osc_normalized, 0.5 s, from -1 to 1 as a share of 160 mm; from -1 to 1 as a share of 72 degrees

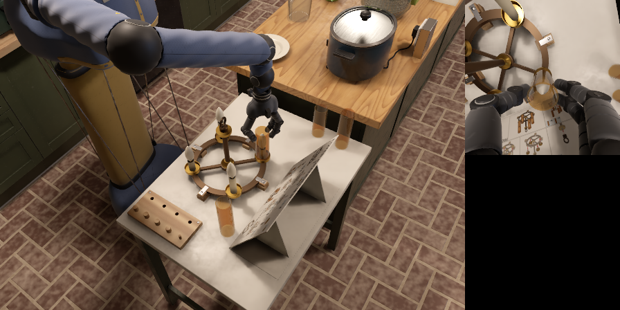R 740 -91 164, -1 -1 -100, 60 80 -1, 43, tips 0 -34 176, 15 31 178, -15 31 178. Base. Camera 1180 -1000 1255, -34 54 -77, 88 46 -7

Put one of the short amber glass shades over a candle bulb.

[-0.001, -0.004, -0.013, 0.000, 0.000, 0.000, 0.47, 0.000, -0.062, 0.016, 0.000, 0.044, 0.009, 0.000, 0.055, 0.016, 0.000, 0.000, 0.000]
